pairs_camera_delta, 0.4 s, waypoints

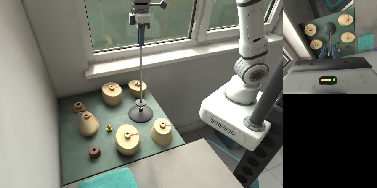R -2 -221 771, 0 79 61, 20 60 -77, 16. Base. Camera 721, 0 -79 -61

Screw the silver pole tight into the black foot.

position x=+0 y=-1 z=+0 rotation rx=+0.0 ry=-8.9 rz=-6.9 grip=+6 | base forward=+0 left=+0 turn_left=+0.0
